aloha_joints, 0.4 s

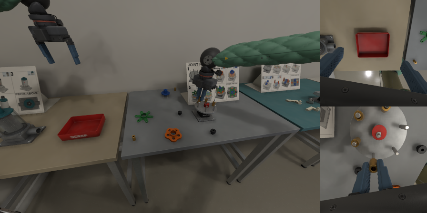R joints 121 38 -114 111 -69 77 110, 701 -107 139, 0 0 -100, -69 -72 0, 14. L joints 2 115 19 112 121 -98 35, 555 523 342, 0 1 -100, 11 -99 -1, 110. Torso joints 555. Base. Camera 146 19 451, 80 15 -58, 19 -98 0
[0.032, 2.011, 0.334, 1.963, 2.111, -1.707, 0.609, 1.00, 2.117, 0.656, -1.998, 1.946, -1.202, 1.350, 1.924, 0.13, 0.555, 0.000, 0.000, 0.000]

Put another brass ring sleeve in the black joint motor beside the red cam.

[0.032, 2.011, 0.334, 1.963, 2.111, -1.707, 0.609, 1.00, 2.106, 0.656, -2.003, 1.950, -1.215, 1.340, 1.928, 0.00, 0.555, 0.000, 0.000, 0.000]
